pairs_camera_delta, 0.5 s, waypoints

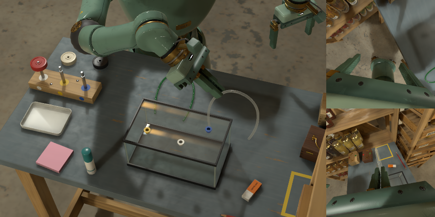R 127 -41 1266, 73 63 27, -42 72 -55, 5. L 371 -209 1581, 6 62 78, -90 36 -23, 110. Camera 1245, -6 -63 -78

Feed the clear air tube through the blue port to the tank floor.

R: position x=-1 y=+1 z=+0 grip=-5 | L: position x=+0 y=+0 z=+0
